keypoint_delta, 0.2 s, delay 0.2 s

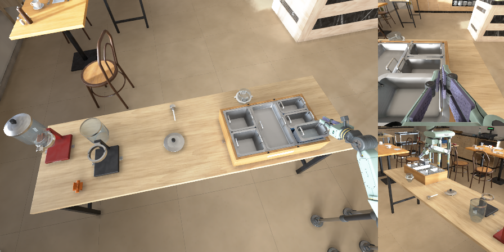R 699 993 556, -15 57 81, 98 0 19, 5. Base. Camera 1194, -6 87 49, 100 7 0

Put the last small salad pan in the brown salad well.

R500537500504501500494501498 B500500500
